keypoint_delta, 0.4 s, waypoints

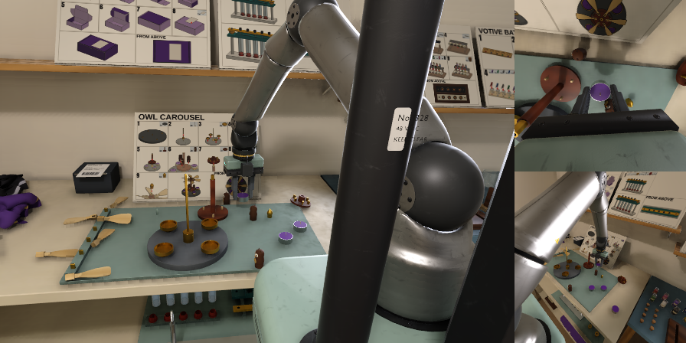R -27 430 900, 0 100 0, 95 0 32, 37. Camera 1295, 1 36 93, 100 -4 0

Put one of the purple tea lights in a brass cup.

R462474437503501505495501496
